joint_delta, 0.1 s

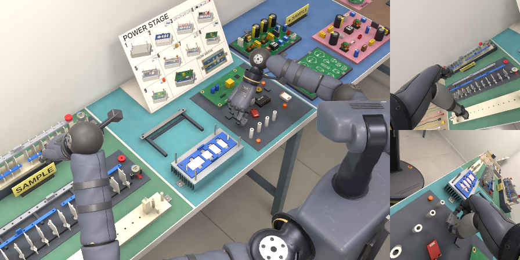R joints 63 38 -56 67 100 -90 -81, 574 -221 38, 1 0 -100, -24 97 0, 13, tips 15 27 124, 15 67 125, 7 44 69, -10 40 61, -21 40 55. L joints 98 67 -59 94 74 -97 30, 540 420 353, 0 0 -100, -99 -17 0, 96, tips 15 12 123, 21 -106 124, 4 -106 125, -13 -107 122, -28 -104 102. Torso joints 629. Base. Camera -208 688 1333, 49 -44 -75, -65 -76 1

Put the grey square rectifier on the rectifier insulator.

R517510511550513501560487t500509498i501492498m500500498r500500498l500500499 L500500500500500500500500 B500500500
